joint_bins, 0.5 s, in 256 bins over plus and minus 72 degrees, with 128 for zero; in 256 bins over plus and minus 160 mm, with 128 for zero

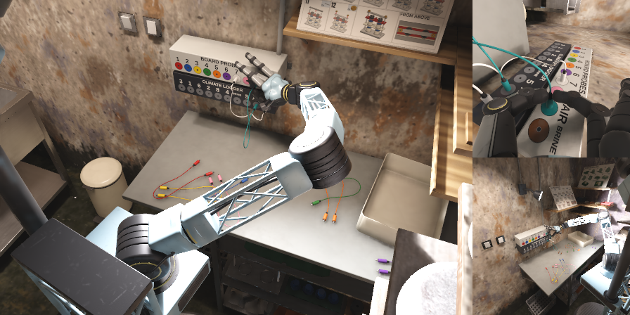R joints 50 62 67 92 22 44 -108, 833 122 352, 21 91 -35, -7 37 93, 5, tips 0 -17 158, 30 124 157, 0 12 160, -30 125 157. Torso joints 595. Base. Camera -249 -486 1239, 59 37 -72, 52 -85 -2

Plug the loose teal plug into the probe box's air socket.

128 128 128 128 128 128 128 0 128 140 119 128 122 133 128 109 113 128 123 133 128 128 128 128
